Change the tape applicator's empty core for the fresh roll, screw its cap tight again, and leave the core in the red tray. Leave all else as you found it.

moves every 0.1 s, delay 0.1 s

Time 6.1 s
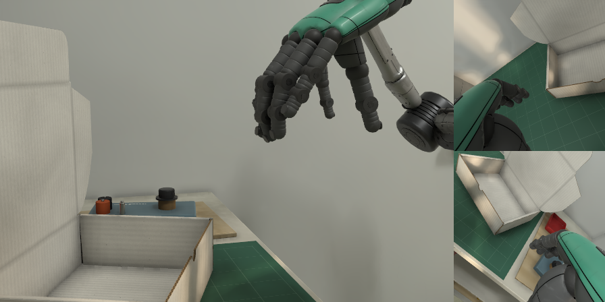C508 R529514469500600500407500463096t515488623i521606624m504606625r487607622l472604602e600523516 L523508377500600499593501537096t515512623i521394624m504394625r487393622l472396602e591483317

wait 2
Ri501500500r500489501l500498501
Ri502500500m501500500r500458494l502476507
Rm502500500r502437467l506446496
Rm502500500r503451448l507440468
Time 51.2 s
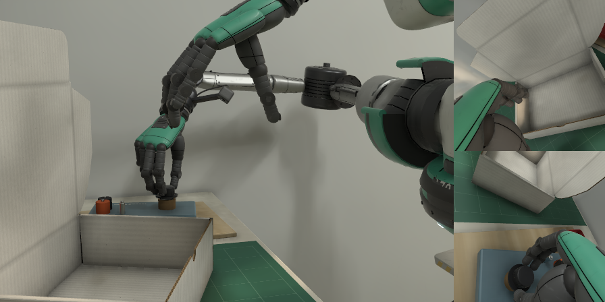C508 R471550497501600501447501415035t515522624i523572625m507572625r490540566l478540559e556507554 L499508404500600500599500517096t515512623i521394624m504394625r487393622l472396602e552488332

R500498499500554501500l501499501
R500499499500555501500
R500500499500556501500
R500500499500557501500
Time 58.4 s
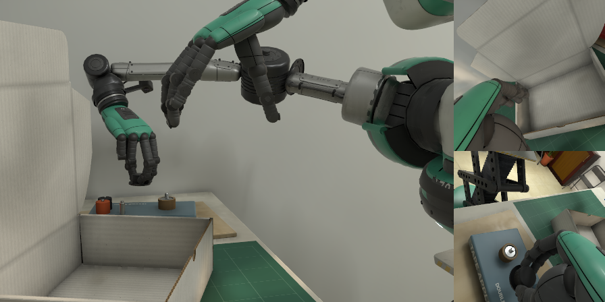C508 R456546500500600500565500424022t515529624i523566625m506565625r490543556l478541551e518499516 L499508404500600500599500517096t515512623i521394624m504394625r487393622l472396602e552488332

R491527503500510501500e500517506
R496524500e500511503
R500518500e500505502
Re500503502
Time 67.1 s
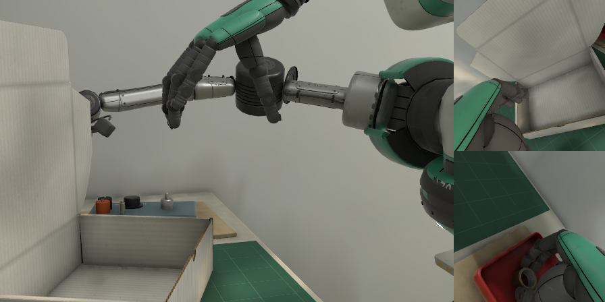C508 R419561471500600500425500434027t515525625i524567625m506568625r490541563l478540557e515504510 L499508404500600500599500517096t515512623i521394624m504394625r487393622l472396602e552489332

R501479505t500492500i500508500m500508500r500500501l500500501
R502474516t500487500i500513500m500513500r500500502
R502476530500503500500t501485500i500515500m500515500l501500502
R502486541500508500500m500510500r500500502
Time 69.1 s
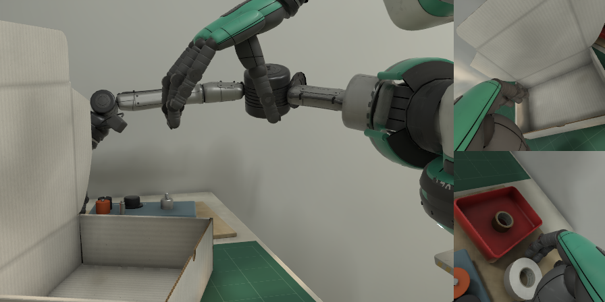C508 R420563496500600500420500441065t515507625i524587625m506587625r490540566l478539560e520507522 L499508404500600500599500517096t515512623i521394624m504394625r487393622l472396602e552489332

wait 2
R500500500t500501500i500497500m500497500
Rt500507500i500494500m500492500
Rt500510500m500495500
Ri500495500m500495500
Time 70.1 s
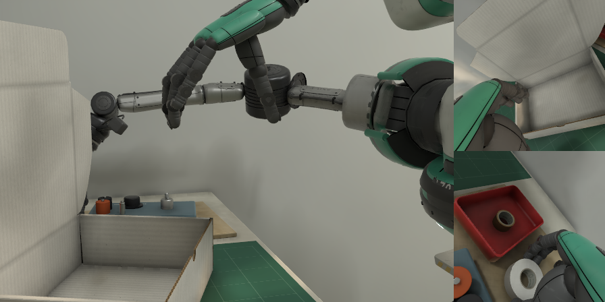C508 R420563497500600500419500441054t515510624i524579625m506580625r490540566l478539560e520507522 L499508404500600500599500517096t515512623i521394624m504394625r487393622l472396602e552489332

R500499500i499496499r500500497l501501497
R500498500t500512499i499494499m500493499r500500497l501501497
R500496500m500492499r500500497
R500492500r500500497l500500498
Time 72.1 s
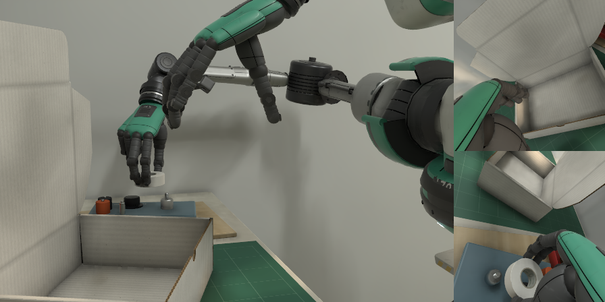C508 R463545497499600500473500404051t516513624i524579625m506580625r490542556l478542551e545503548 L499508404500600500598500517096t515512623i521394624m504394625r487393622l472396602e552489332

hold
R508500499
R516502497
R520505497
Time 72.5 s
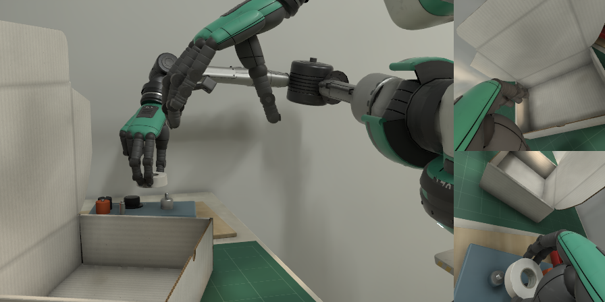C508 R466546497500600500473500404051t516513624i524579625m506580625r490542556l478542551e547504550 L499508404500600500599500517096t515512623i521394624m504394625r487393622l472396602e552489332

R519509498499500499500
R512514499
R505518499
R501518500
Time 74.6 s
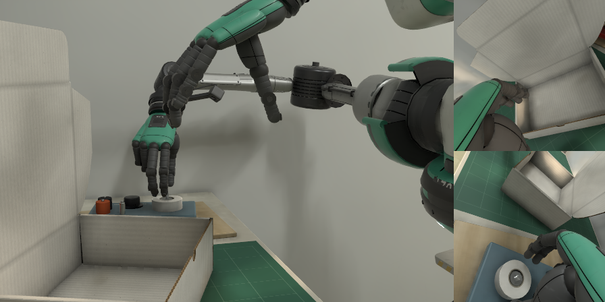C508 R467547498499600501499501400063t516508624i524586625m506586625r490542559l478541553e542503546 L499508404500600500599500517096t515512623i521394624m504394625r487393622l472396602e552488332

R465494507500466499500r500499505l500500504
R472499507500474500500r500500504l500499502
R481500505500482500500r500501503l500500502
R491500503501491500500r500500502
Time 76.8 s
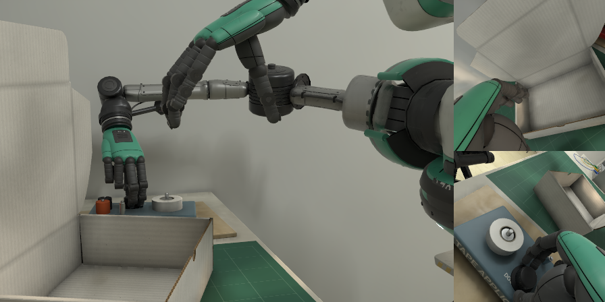C508 R453557500500600500538500408036t515521625i524573625m507572625r490540566l478539560e522507526 L499508404500600500599500517096t515512623i521394624m504394625r487393622l472396602e552489332

Rt500503500i500499500m500499500
Rt501508498i499501499m500497498r500500498l501501499
Rt501515495i499499498m499494496r500500497l501501497
Ri499496499r500500497
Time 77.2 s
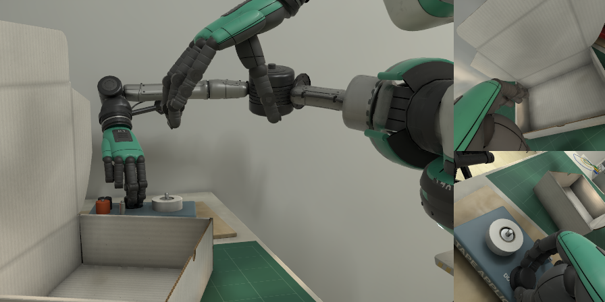C508 R453557500500600500538500408024t516528624i523567625m507568625r490540565l479539559e522507526 L499508404500600500599500517096t515512623i521394624m504394625r487393622l472396602e552489332

R500498500t500509497i500495499m500493498r500500497l501500497
R500496500t500508498i500494499r500500497
R500492500r500500497l500500498
R501489499500498500500t500509498i499496499r500500497l500500498
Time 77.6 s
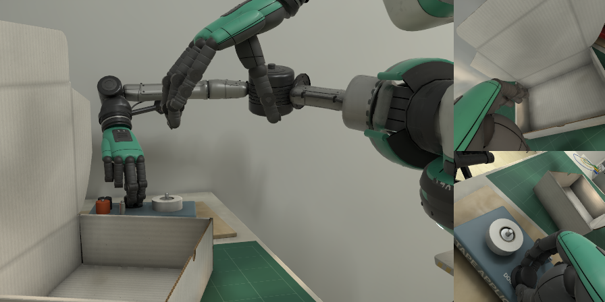C508 R453556500500600500538500408023t516528624i524566625m507567625r490540561l479540555e522507526 L499508404500600500599500517096t515512623i521394624m504394625r487393622l472396602e552489332

R503483499500485500500e490492482
R505479498500471500500m499495498r500501497l500501498
R509480495500465500500t500511497m499494498l500501498
R514488492501467500500t500513497i499495499e491491481
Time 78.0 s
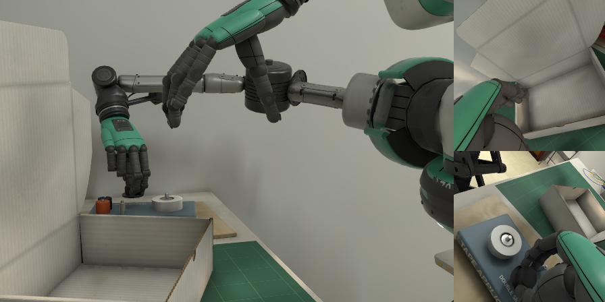C508 R454549500499600499560500420023t515528624i523566625m506567625r491541558l479540553e518504517 L499508404500600500599500517096t515512623i521394624m504394625r487393622l472396602e552488332

R516491492501468500500t500515496i499494499m500493498r499501499l500501499e499479488
R520491492500465500500t500513497l500501499e503468490
R526495490500457499500t501514496m500492497r499501499e506468493 Le499503500
R529497487500453499500r500502499e510470499
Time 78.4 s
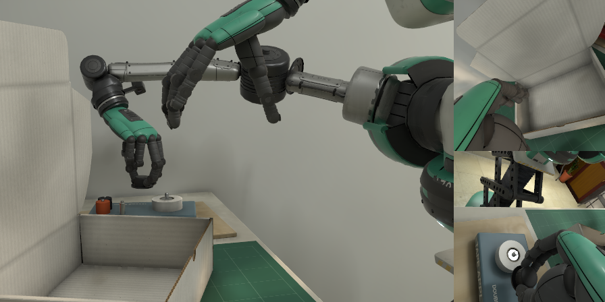C508 R460546497499600500586501450023t515529624i523566625m506567625r490542557l478541551e518497514 L499508404500600500598500517096t515512623i521394624m504394625r487393622l472396602e552489332

R528499487501456499500
R524499490501464500500
R517500493500473500500
R510500496500483500500
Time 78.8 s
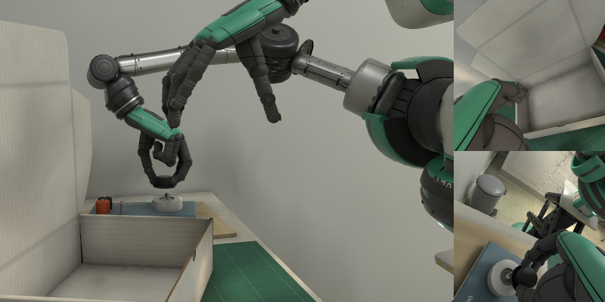C508 R471546493500600500600500506023t515529624i523566625m506567625r490543556l478542551e522487515 L499508404500600500599500517096t515512623i521394624m504394625r487393622l472396602e552489332

R504500498500492499500
Rt501513496
Rt500509498i500496499m500494498
R501499500
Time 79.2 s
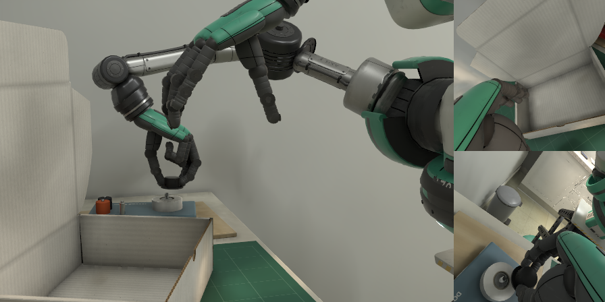C508 R473546492500600500598500522023t515529624i523566625m506567625r490543556l478542551e523486516 L499508404500600500599500517096t515512623i521394624m504394625r487393622l472396602e552489332

hold
R500499501
R497500504
R494501509
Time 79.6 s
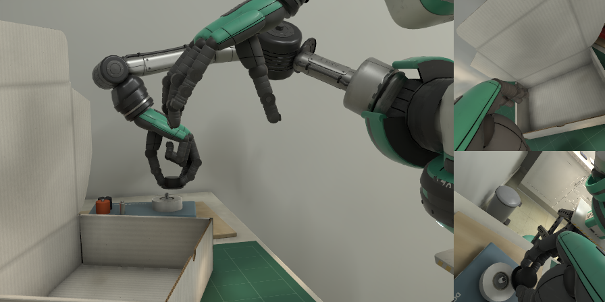C508 R473546492500600500598500522023t515528624i524566625m506567625r490543556l478542551e523487516 L499508404500600500599500517096t515512623i521394624m504394625r487393622l472396602e552489332

R493503512e499501498
R493505513
R495507509
R498509505
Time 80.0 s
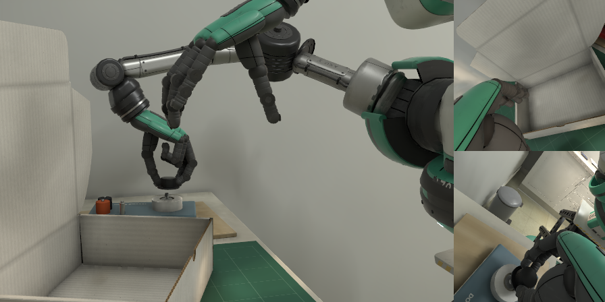C508 R471547496500600500598500522023t515528624i524566625m506567625r490543556l478542551e522487515 L499508404500600500599500517096t515512623i521394624m504394625r487393622l472396602e552489332

R499509501500500501500e499507504
R500508500e499508505
R500505500
hold
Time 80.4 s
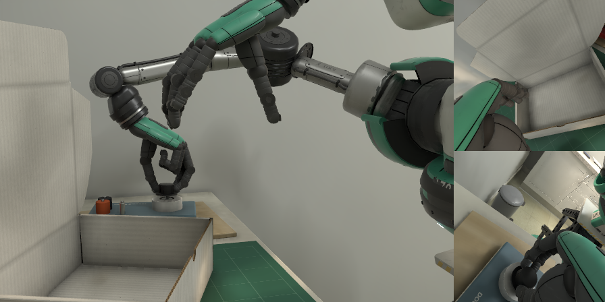C508 R470551497500600500598500522023t515528624i524566625m506567625r490543556l478542551e522490517 L499508404500600500598500517096t515512623i521394624m504394625r487393622l472396602e552489332

Rt501511497
Rt501510498
hold
R500500500500502500500t502515496i499494498m500492498
R500500500500506500500t503524492i498489497m500488496
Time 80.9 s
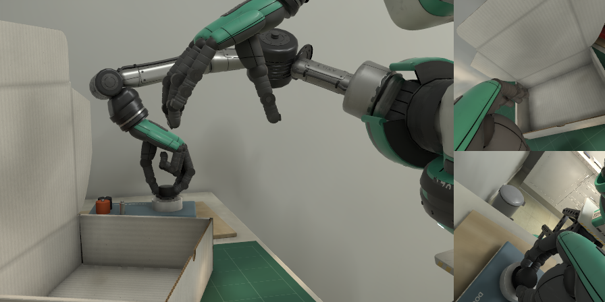C508 R470551497500600500598500521023t514528624i524566625m506567625r490543556l478542551e522491517 L499508404500600500599500517096t515512623i521394624m504394625r487393622l472396602e552489332

R500501500500514500500t503524491m500488495
R500502501500525500500t503526491i498488496m500486495
R500501501500536501500t503527490i498487496m499485495
R500501501500547501500t504531488i498486495m499484494
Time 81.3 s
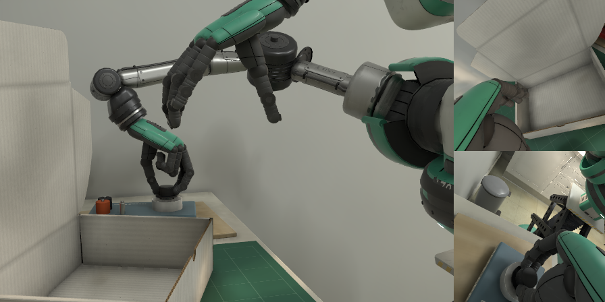C508 R470551497500600500600500497021t514529624i523565625m507566625r490543556l478542551e522492518 L499508404500600500599500517096t515512623i521394624m504394625r487393622l472396602e552489332

R500501501500554501500t505534485i498484494m499482493
R499501501499557501500t505535484i498483494m500481492
R499501501500557501500
R499501501500558501500
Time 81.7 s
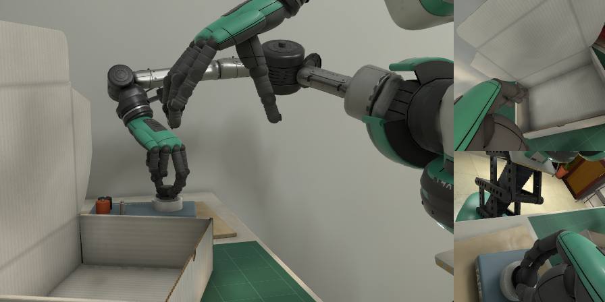C508 R471551497500600500574500432020t516530624i524564625m506567625r490543556l478542551e527495529 L499508404500600500599500517096t515512623i521394624m504394625r487393622l472396602e552489332

R499502501500558501500
R499502502499558501500
R499501502500558501500
R499502503500558501500
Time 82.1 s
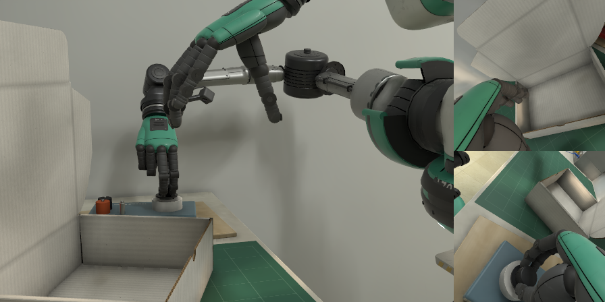C508 R471551497500600500495500400020t516530624i524565625m507567625r490543556l478542551e546501548 L499508404500600500598500517096t515512623i521394624m504394625r487393622l472396602e552489332

R499502502500557501500t502534485
R499502502500557501500
R499502502500557501500
R498502502500558501500
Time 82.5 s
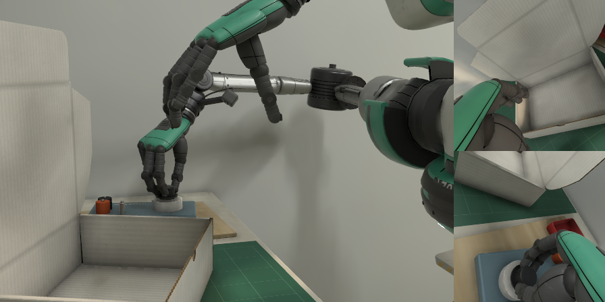C508 R471552496500600500427500432020t517530624i525565625m507567625r490543556l478542551e559509556 L499508404500600500598500517096t515512623i521394624m504394625r487393622l472396602e552489332

R498502503500558501500
R498502502499557501500
R499502502499557500500
R499502502499557500500
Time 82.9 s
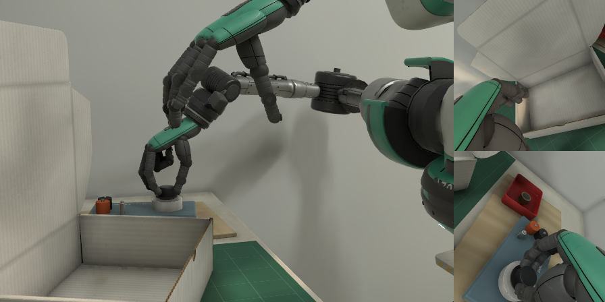C508 R471552496500600499400500503020t517530624i525565625m507566625r490543556l478542551e558508555 L499508404500600500598500517096t515512623i521394624m504394625r487393622l472396602e552489332

R499502501500558500500
R499502501501558500500
R499502501500558500500
R500502501500557500500
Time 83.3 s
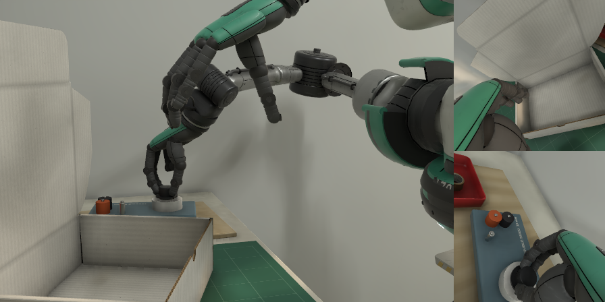C508 R471552496499600499425500566020t517529624i524564625m507566625r490543556l478542551e547499548 L499508404500600500599500517096t515512623i521394624m504394625r487393622l472396602e552489332

R500503502500557499500
R501503501500557499500
R501502501500557499500t501535484m498483493
R502502501500557499500
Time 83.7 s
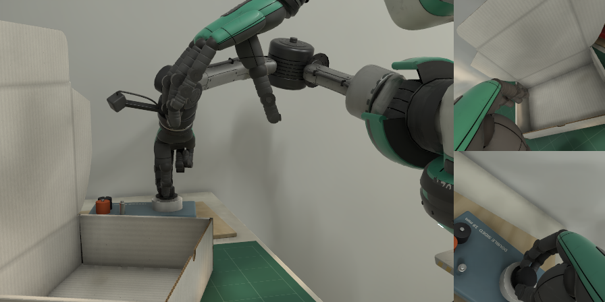C508 R470552496498600500502500600020t516529624i524564625m506566625r490543556l478542551e529494531 L499508404500600500599500517096t515512623i521394624m504394625r487393622l472396602e552489332

R502503500500553499500
R502502500500544499500
R502502500499531500500
R502502499499516500500
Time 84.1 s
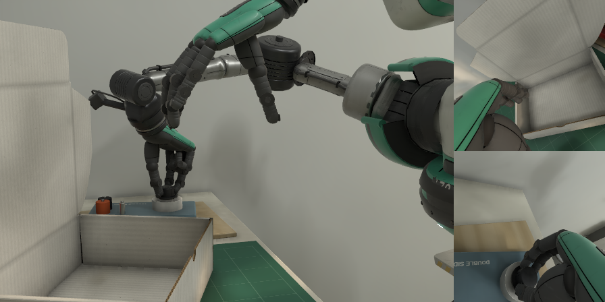C508 R470552497499600501556499583020t516530624i524564625m505566625r490543556l478542551e524493523 L499508404500600500599500517096t515512623i521394624m504394625r487393622l472396602e552489332

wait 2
R502502499500500500500
hold
R501499500t500530488i498486495m500485495
R501498499499497499500t500513496i499494498m501494498
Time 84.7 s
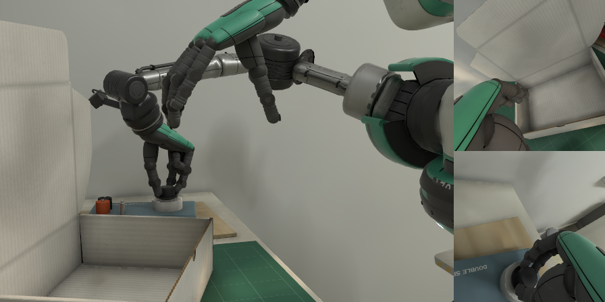C508 R470552497499600501563500577020t516530624i524564625m505566624r490543556l478542551e523492521 L499508404500600500599500517096t515512623i521394624m504394625r487393622l472396602e552489332

R502497499499494499500t500499500i500501500m501500500e503493500
R502496499499482499500t500499500m500501500
R502497499499469499500t499499500i500501500m499501500e510488508
R501498499499457500500t499499500i500502500m499502500
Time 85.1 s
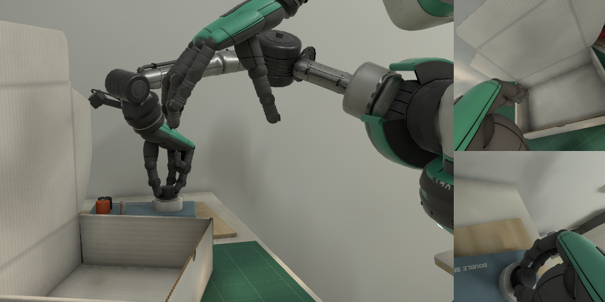C508 R470551497500600500555500583024t517527625i524566625m505567625r490543556l478542551e524490521 L499508404500600500598500517096t515512623i521394624m504394625r487393622l472396602e552489332

R501498499500449501500t499496500i500504500m500504500
R500499500500444501500t499493500i499506500m501505500r500499502l500500503
R500499500500443500500t499495500m501503500r500498506l500499503e528503534
R501500500500444500500t499498500i499501500r500499504l501498506e531513538
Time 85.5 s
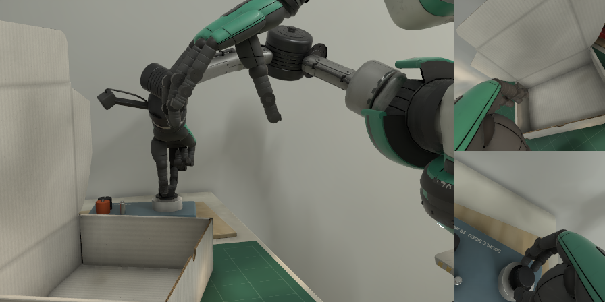C508 R471551496500600499492501600033t516523625i524571625m505571625r490543556l478542552e531488530 L499508404500600500599500517096t515512623i521394624m504394625r487393622l472396602e552489332

R501499500500444500500t500501500r500498506l500499503e533530542
R501500501500444500500m501500500r500499505l500500503
R500499503500444501500r500499503l500500502
R501499502500444501500r500500502
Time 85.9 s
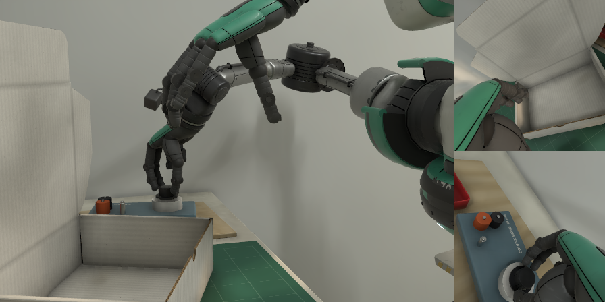C508 R471551496501600499424501565035t515522625i523572625m506572625r490540564l478540557e544497546 L499508404500600500599500517096t515512623i521394624m504394625r487393622l472396602e552489332

R501500501500444500500
R501501501500444500500l501500501
R500500501499445500500
R499500501499446500500l500499501
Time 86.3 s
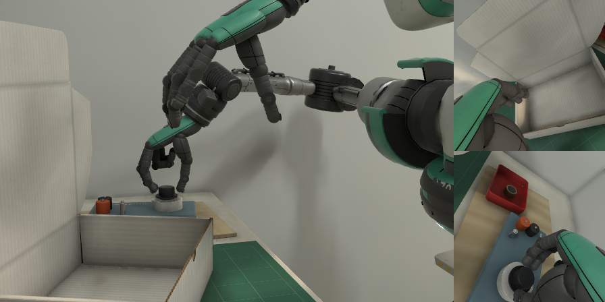C508 R471551496501600501400501494035t515522625i523572625m507572625r490540566l478540559e558509555 L499508404500600500599500517096t515512623i521394624m504394625r487393622l472396602e552489332

R499501501499446500500l500499501
R499500501499445500500
R500500500499444499500
R500500499499444499500
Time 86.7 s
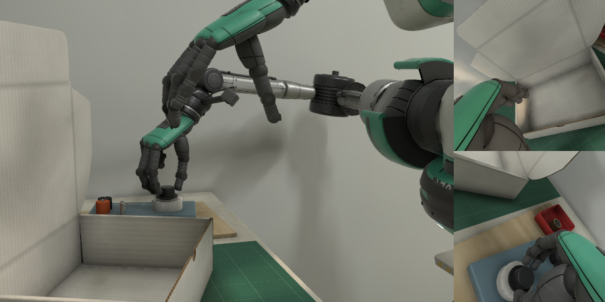C508 R471551496500600501431501428035t515522625i523572625m507572625r490540566l479539560e558511556 L499508404500600500598500517096t515512623i521394624m504394625r487393622l472396602e552489332

R500501499499443499500e463483478
R500500499499443500500
R500500499500443500500
R500501499500443500500e456491464
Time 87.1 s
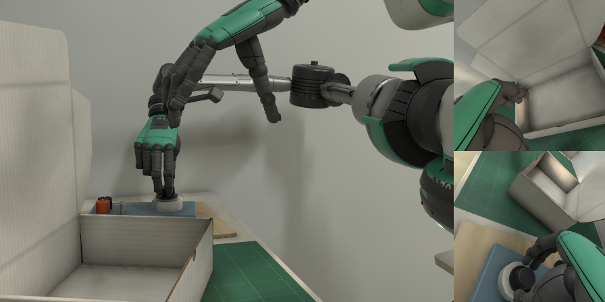C508 R471551496500600500501500400035t515522625i523572625m507572625r490540566l479539560e545505548 L499508404500600500599500517096t515512623i521394624m504394625r487393622l472396602e552489332

R500501499500442500500
R500500499500442500500e464493460
R501501499501443500500e469493461
R500501499501444500500e475487462
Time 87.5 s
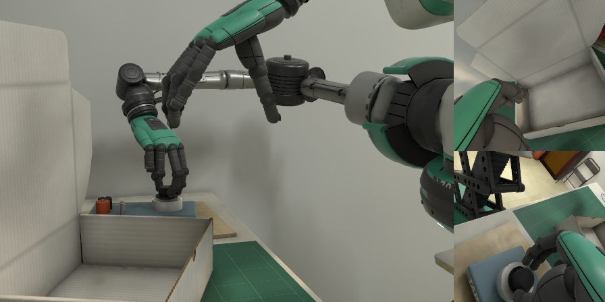C508 R471551496500600499578499438035t515522625i523572625m507572625r490540566l479539560e526501530 L499508404500600500598500517096t515512623i521394624m504394625r487393622l472396602e552489332

R500500499501444500500e482477464
R500500500501450500500e490472468 Le500501500
R500498501502459500500e496476477
R501500501502473500500
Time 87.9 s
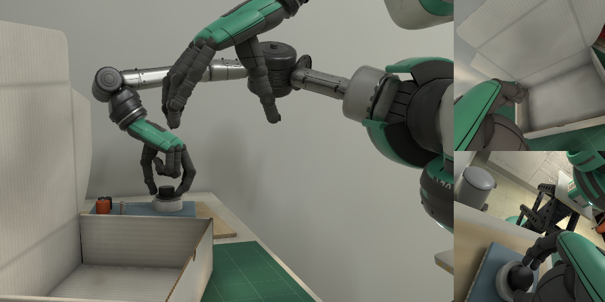C508 R471551496500600498600500497035t515522625i523572625m507572625r490540566l479539560e522494520 L499508404500600500599500517096t515512623i521394624m504394625r487393622l472396602e552489332

R500499501501486500500
R500500501
hold
hold
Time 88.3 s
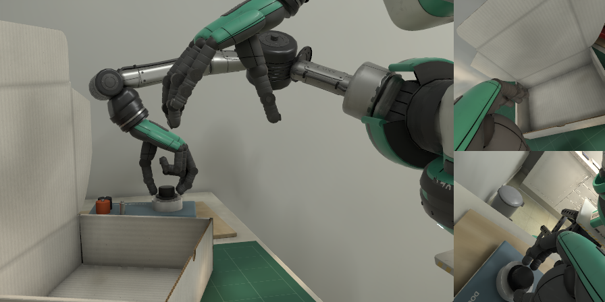C508 R471551496501600500598499522035t515522625i523572625m507572625r490540566l479539560e521492517 L499508404500600500599500517096t515512623i521394624m504394625r487393622l472396602e552489332

R500500500t500503500i500499500m500497500
R500500501500503501500t500509500i500493500m500492500
R499500503500505501500t500505500i500494501m500495500
R499500502500506500500t500510498i500497500m500497499r500500499l500500499
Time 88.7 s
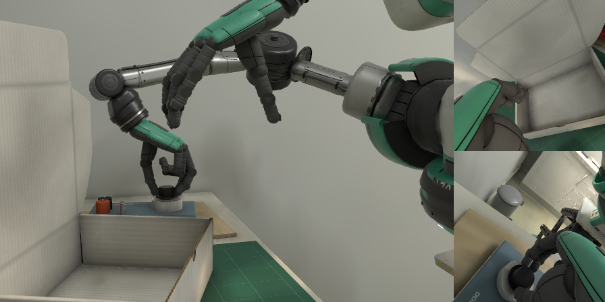C508 R471551496500600500598500519025t515526625i523567625m507567625r490540566l479539560e521492518 L499508404500600500599500517096t515512623i521394624m504394625r487393622l472396602e552489332

R500500501500508500500t502522492i499493497m499493496r500500497l501500497
R500501501500518500500t504531488i498487495m499487494
R501501501500530500500t503525491i499489497m499489496r500500497l501501497
R501501501500543500500t504527489i498487496m500488495r500500497l501500497
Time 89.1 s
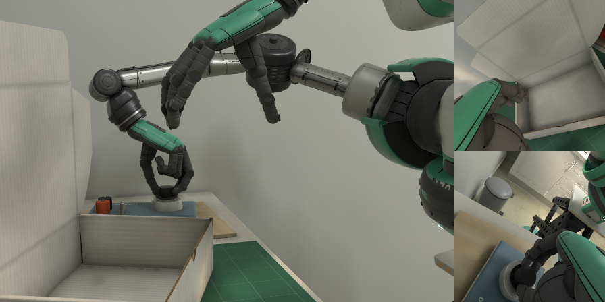C508 R470551497500600500600500502021t514530624i523566625m506566624r490540563l479539557e521493518 L499508404500600500598500517096t515512623i521394624m504394625r487393622l472396602e552489332

R501502501500551500500t505530487i498486496m500487495r500500497l500500498
R501501501500556500500t505532486i498485495m500486494r500500497l500500498
R501501501500557500500r500500497l500500498
R501501501500558500500l500501498
